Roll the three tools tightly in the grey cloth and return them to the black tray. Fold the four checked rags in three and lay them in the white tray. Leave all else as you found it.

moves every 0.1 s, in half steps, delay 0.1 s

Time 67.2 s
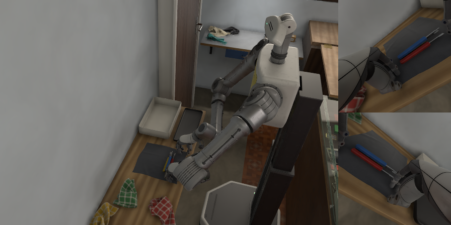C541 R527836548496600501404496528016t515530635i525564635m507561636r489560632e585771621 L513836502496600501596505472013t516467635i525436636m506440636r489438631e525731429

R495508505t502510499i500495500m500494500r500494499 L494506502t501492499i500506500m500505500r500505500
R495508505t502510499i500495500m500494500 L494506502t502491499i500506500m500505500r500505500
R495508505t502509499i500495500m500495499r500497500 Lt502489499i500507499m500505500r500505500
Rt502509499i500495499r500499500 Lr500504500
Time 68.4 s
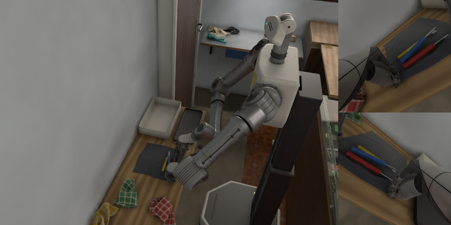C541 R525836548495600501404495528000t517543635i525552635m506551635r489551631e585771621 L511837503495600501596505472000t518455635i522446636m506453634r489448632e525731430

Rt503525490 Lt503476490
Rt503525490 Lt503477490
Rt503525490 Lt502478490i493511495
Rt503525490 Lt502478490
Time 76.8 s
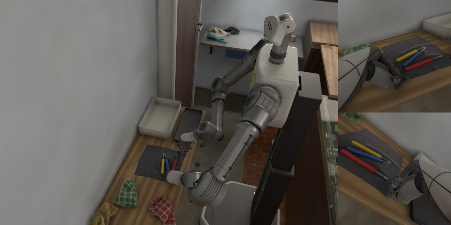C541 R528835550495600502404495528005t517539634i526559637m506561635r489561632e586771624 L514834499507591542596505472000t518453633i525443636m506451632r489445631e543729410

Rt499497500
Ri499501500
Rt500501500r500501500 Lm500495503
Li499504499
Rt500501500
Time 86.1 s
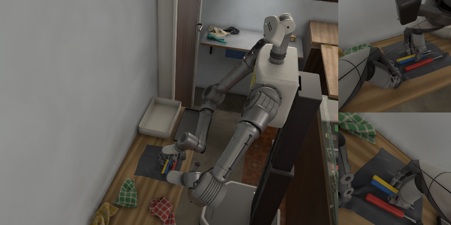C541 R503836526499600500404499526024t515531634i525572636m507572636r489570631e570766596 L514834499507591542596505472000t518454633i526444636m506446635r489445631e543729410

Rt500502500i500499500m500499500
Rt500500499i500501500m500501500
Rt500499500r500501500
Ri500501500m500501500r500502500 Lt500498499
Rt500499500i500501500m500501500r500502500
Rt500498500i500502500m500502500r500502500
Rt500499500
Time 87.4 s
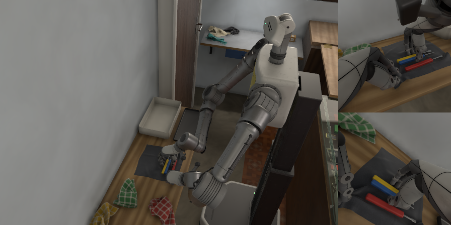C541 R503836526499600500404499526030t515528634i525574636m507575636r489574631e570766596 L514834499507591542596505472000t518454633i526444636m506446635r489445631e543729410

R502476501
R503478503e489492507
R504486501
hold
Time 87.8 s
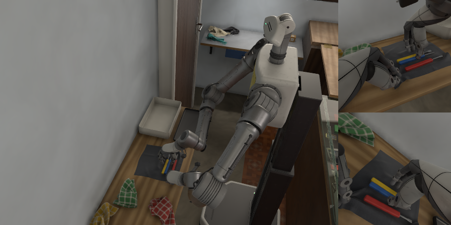C541 R504831526499600500404499526031t515527634i525574636m507574635r489574631e569765598 L514834499507591542596505472000t518454633i526444636m506446635r489445631e543729410

hold
hold
R513498501t500503500i500495499m500498500r500497500
R523498502t501504500i500494499m500496500r500495500
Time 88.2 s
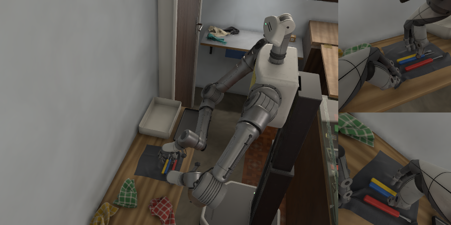C541 R504831526499600500404499526030t515527634i525574636m507574635r489574631e569765598 L514834499507591542596505472000t518454633i526444636m506446635r489445631e543729410

R530498503500498500500t501504500i500495500
R532498502t501504500m500496500r500497500
R532500502500498500500i499499500m500499500
R531500500t500499500
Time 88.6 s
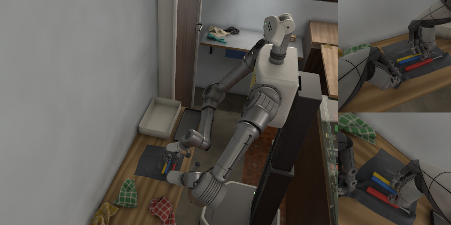C541 R510831526499600500403499525020t516532634i525568636m507569635r489569631e571767600 L514834499507591542596505472000t518454633i526444636m506446635r489445631e543729410

R525500500500498500500t500499500i500499500
R516500500t500504499i500497499m500499500
R509502502t500501500i500501500
R504504501t500501500i500501500m500500501
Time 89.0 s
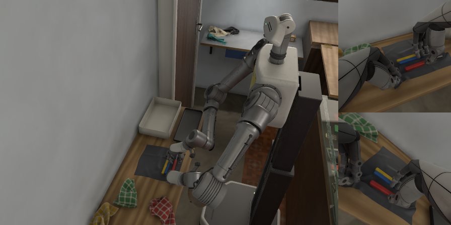C541 R514831526499600500403499524017t516534634i524566635m507568635r489569631e574769601 L514834499507591542596505472000t518454633i526444636m506446635r489445631e543729410

R502508501t500503500i500499500m500499500e493496498
R502510501t499500500i500501500m500499500e495496497
R501512502
R502512501
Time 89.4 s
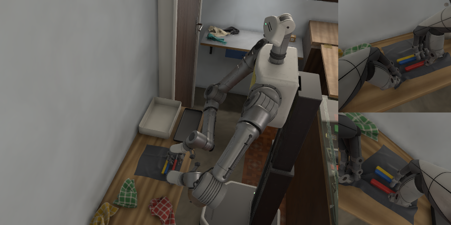C541 R514833526499600500403499524016t516535634i524567635m507568635r489569631e574768601 L514834499507591542596505472000t518454633i526444636m506446635r489445631e543729410

R502508501m500501500
R502506501
hold
Lt501496499
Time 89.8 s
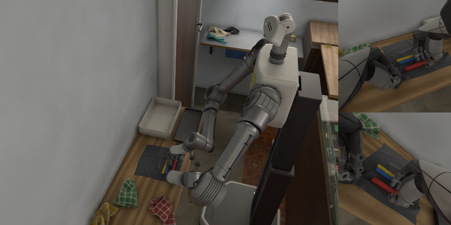C541 R514836526499600500403499524018t516534634i524568635m507568635r489569631e574769600 L514834499507591542596505472000t518454633i526444636m506446635r489445631e543729410

hold
hold
Rt500501500i500499500m500498500r500498500
Rt501503500i500496500m500496500r500495500
Rm500496500
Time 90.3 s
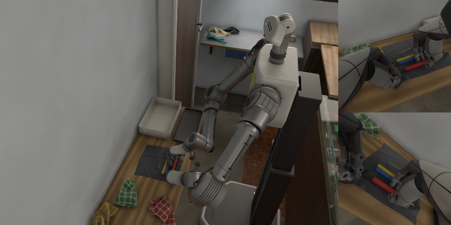C541 R514836526499600500403499524017t516534634i524568635m507567635r489568631e574769600 L514834499507591542596505472000t518454633i526444636m506446635r489445631e543729410

Rt500503500i500496500m500495500r500495500
Rt500503500i500496500m500495500r500495500
Rt500498500i500496500m500501500r500495500
Rt500503499i500499499m500500499r500497500
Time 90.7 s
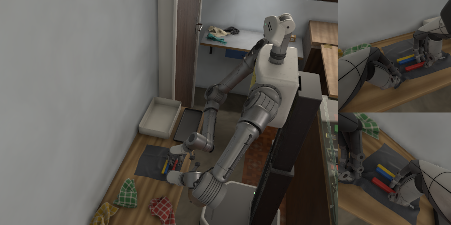C541 R514836526499600500403499524012t516535634i525563636m507563636r489560631e574769600 L514834499507591542596505472000t518454633i526444636m506446635r489445631e543729410

Rt501508498i500498499m500499499
Rt501513497i499497499m500497499r500499499
Rt501511497i499496498r500498499
Rt501510497i499494498m500496499
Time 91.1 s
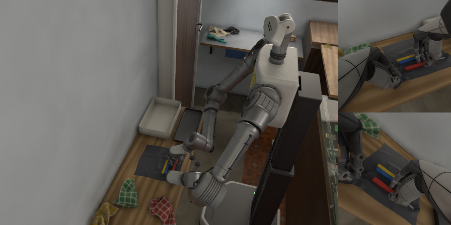C541 R514836526499600500403499524010t516538634i525564635m507563635r489560631e574769600 L514834499507591542596505472000t518454633i526444636m506446635r489445631e543729410

Rt501510497i499493498r500499500
Rt501510497 Lt501497499
Rt501510497
Rt501510497r500498499
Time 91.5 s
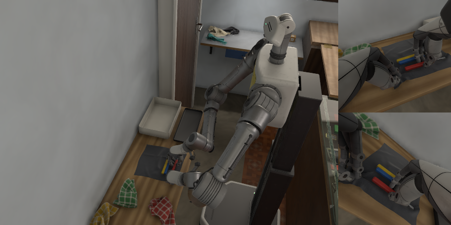C541 R514836526499600500403499524009t516537634i524564635m507563635r489559631e574769600 L514834499507591542596505472000t518454633i526444636m506446635r489445631e543729410

R502498501t501510497
R502492501t501510497
R502486501t501510497r500499500
R501482502t500510497m499496498
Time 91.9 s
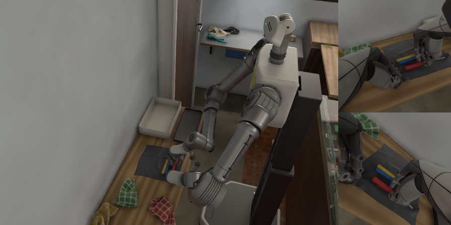C541 R514835526499600500403499524009t516537634i524563635m507563635r489558631e574769600 L514834499507591542596505472000t518454633i526444636m506446635r489445631e543729410

R501480502t500510497r500501500
R500482500t500510497
R499488502t500510497
R492492502t500510497i500494498
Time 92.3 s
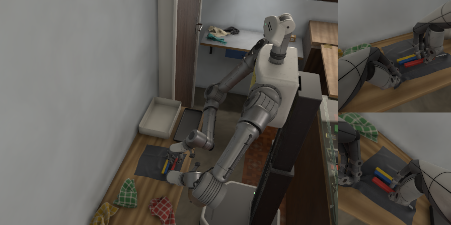C541 R514831526499600500403499524009t516537634i524563635m506562635r489559631e574768601 L514834499507591542596505472000t518454633i526444636m506446635r489445631e543729410

R486494502t500510497
R480496501t500510497
R474498503t500510497e481486492
R471496501t500510497
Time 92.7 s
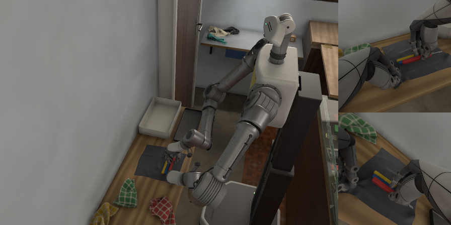C541 R510831526499600500403499524009t516537634i525563635m506562635r489559631e572767600 L514834499507591542596505472000t518454633i526444636m506446635r489445631e543729410

R473496501t500510497
R479496499t500510497
R486498502t500510497
Rt500510497
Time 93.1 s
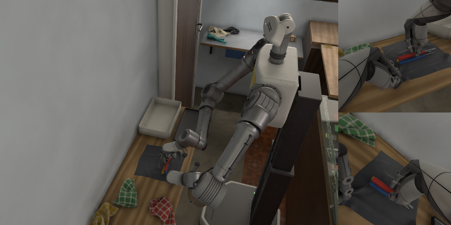C541 R504830526499600500403499524009t516537634i525563635m506562635r489559631e569765599 L514834499507591542596505472000t518454633i526444636m506446635r489445631e543729410

R499498502t500510497
Rt500510497
Rt500510497 Lt500498499
R502498501500498500500t500510497
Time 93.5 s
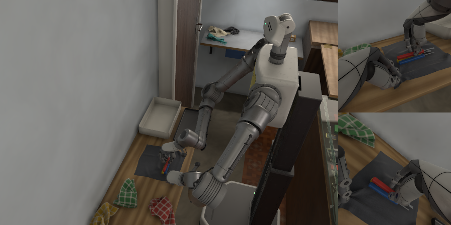C541 R503830526499600500403499524009t516537634i525563635m506562635r489559631e569765598 L514834499507591542596505472000t518454633i526444636m506446635r489445631e543729410

R502502501499496498500t500510497
R501506502499496498500t500510497
R500506500500496500500t500510497
R502506499500496500500t500510497
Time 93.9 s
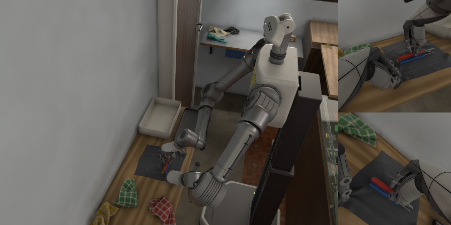C541 R503832526500600500402500522009t516537634i525563635m506562635r489559631e569764599 L514834499507591542596505472000t518454633i526444636m506446635r489445631e543729410

Rt500510497 Lt501497499
R502502501t500510497
Rt500510497
R502500501t500510497
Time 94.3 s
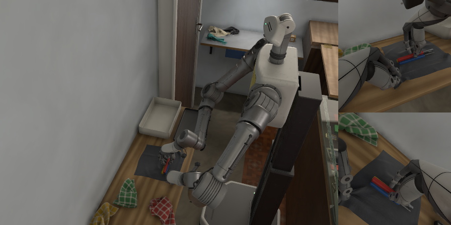C541 R503833526500600500402500520009t516537634i525563635m506562635r489559631e569765599 L514834499507591542596505472000t518454633i526444636m506446635r489445631e543729410

Rt500510497
Rt500510497
Rt500510497
Rt500510497
Rt500507498i499496499m500497499
Rt500502500i500499500m500499500
Rt500499500i500501500m500501500
Rr500501500
Rt500499500i500501500m500501500r500502500
Ri500501500m500501500
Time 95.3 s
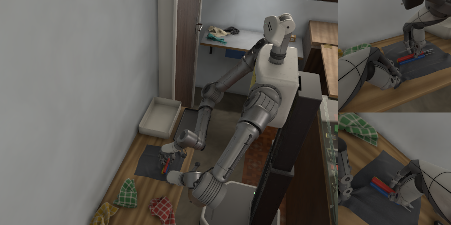C541 R503833526500600500402500521012t516535634i525565635m506564635r489560630e569765599 L514834499507591542596505472000t518454633i526444636m506446635r489445631e543729410

Rt500497500i500503500m500503500r500504500
Rr500503500
Rt500499500m500503500r500504500
Rr500505501
Rr500505501
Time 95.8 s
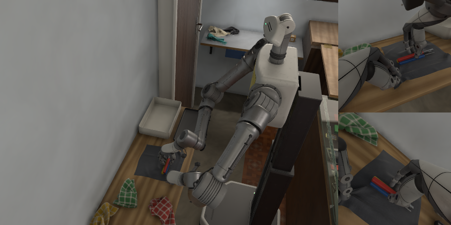C541 R503833526500600500402500521018t516533634i525568635m506567635r489564630e569765599 L514834499507591542596505472000t518454633i526444636m506446635r489445631e543729410

hold
hold
R502488501
R503478503
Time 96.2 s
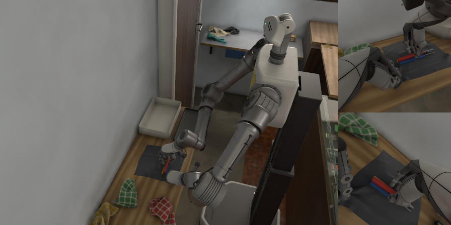C541 R503833526500600500402500521018t516533634i525568636m506568635r488568631e569765599 L514834499507591542596505472000t518454633i526444636m506446635r489445631e543729410

R503476503
R504480501
R504486499
hold
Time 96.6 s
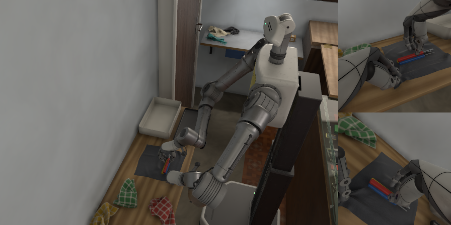C541 R503829526500600500402500521018t516533634i525568636m506568635r488569631e568764600 L514834499507591542596505472000t518454633i526444636m506446635r489445631e543729410

hold
hold
R515496517t500497500i500503500m500503500r500503500e499498519
R527494532t499494500i500507500m500507500r500506500e506502538
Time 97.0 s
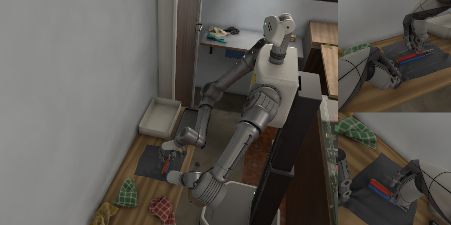C541 R504828526500600500402500521018t516533634i525568636m506568635r488569631e568764600 L514834499507591542596505472000t518454633i526444636m506446635r489445631e543729410

R536494542t499494500r500506500e516506545 Lt501496499
R541494545e521508548
R540496541e520506544
R536498536e518506537
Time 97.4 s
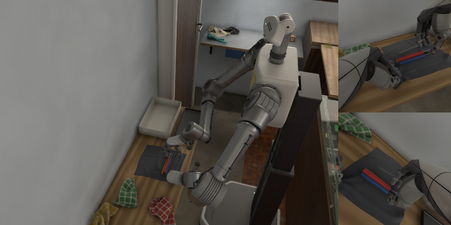C541 R511827535500600500402500521031t515527634i525574636m506575635r488575631e571765610 L514834499507591542596505472000t518454633i526444636m506446635r489445631e543729410

R534500526e518506528
R530504521500502500500e518508520
R528506520500506500500e518508512
R527508518501506502500e517510508
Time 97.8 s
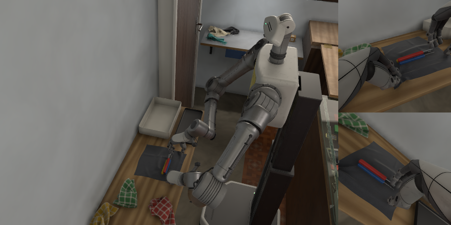C541 R519828541500600500403500523031t515527634i525575636m506575635r488575631e577767618 L514834499507591542596505472000t518454633i526444636m506446635r489445631e543729410

R526510514501506502500e516510504
R524510512501506502500
R517508508500506500500
R514508505500504500500
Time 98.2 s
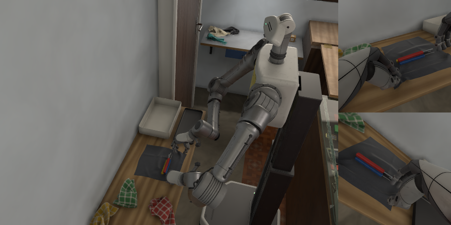C541 R523830543499600500404499527031t515527634i525575636m506575635r488575631e581769619 L514834499507591542596505472000t518454633i526444636m506446635r489445631e543729410

hold
hold
Lt501497499
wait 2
R502502501500502500500
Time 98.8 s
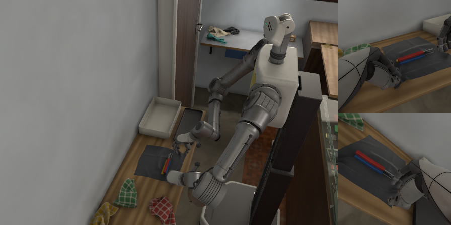C541 R524831544498600500404499528031t515527634i525575636m506575635r488575631e581770619 L514834499507591542596505472000t518454633i526444636m506446635r489445631e543729410

R503508503
R501512504
R501516504
R502516501
